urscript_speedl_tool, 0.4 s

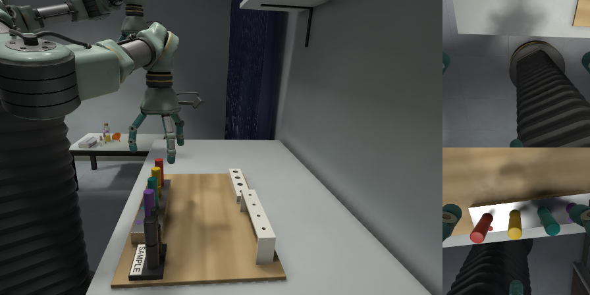R -138 225 624, 0 100 0, -52 0 -85, 124, tips 0 -71 147, 60 35 148, -60 35 147. L -302 39 1012, 0 100 0, 61 0 -79, 142, tips 0 82 147, 71 -41 147, -71 -41 147. Base. Camera 400, 1 33 94, 100 -4 0

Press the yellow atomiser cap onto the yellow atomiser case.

speedl(in_tool([0.084, -0.049, -0.040, -0.01, -0.01, 0.45]), a=5) # right
rq_move(0) # right
set_thumb([0.000, -0.003, 0.000]) # right
set_index([0.006, 0.003, -0.002]) # right
set_middle([-0.006, 0.004, -0.002]) # right
speedl(in_tool([0.001, 0.000, 0.000, 0.00, 0.00, 0.00]), a=5) # left
rq_move(0) # left
set_thumb([0.000, 0.000, 0.000]) # left
set_index([0.000, 0.000, 0.000]) # left
set_middle([0.000, 0.000, 0.000]) # left
set_base([0.000, 0.000, 0.000])
